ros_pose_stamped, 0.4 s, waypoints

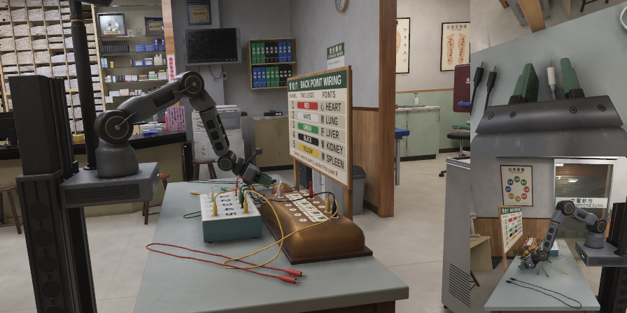R 617 136 38, 85 -14 -51, -16 -99 1, 37. Base. Camera 323 -1284 390, 11 98 -16, 99 -12 -6
pose: {position: {x: 0.6167, y: 0.1357, z: 0.0378}, orientation: {x: 0.867, y: -0.067, z: 0.492, w: 0.044}}
gripper: {position: 0.0366}
base: {forward: 0.0000, left: 0.0000, turn_left: 0.000}

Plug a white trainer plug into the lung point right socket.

pose: {position: {x: 0.6165, y: 0.1358, z: 0.0205}, orientation: {x: 0.867, y: -0.067, z: 0.492, w: 0.043}}
gripper: {position: 0.0228}
